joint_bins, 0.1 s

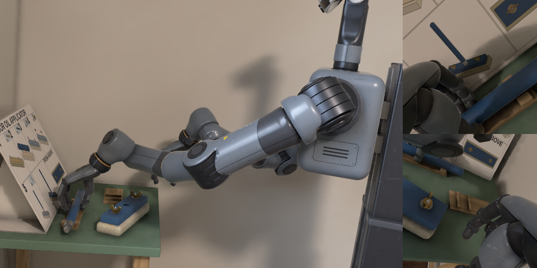R joints 18 26 -41 118 3 -91 56, 521 -95 96, -4 0 -100, 99 -10 -4, 22, tips 17 20 123, 26 73 125, 6 44 75, -13 40 67. L joints 51 12 -50 53 13 -67 72, 725 77 26, -1 0 -100, -93 -36 1, 18, tips 17 -30 123, 25 -64 125, 6 -66 123, -14 -65 121. Torso joints 677. Base. Camera 93 1247 527, 23 -95 -19, -96 -26 11

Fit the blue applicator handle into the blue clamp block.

128 128 128 128 128 128 128 59 128 128 128 128 128 128 128 128 128 128 128 128 128 128 128 128 128 128 128 9 128 128 128 128 128 128 128 128 128 128 128 128 128 128 128 128
